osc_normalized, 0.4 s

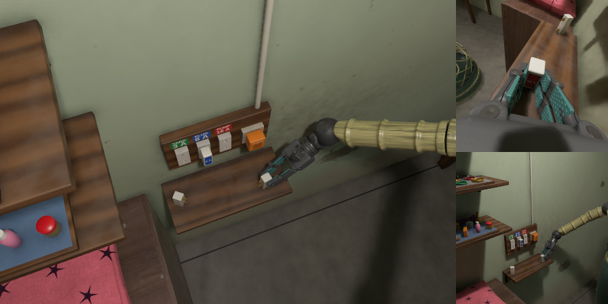R 720 -307 37, 10 82 -56, 99 -12 0, 25. Base. Camera 427 83 1177, 35 -26 -90, -60 -80 0

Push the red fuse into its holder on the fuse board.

[0.006, 0.035, 0.095, 0.003, 0.002, -0.119, 1.00, 0.000, 0.000, 0.000]
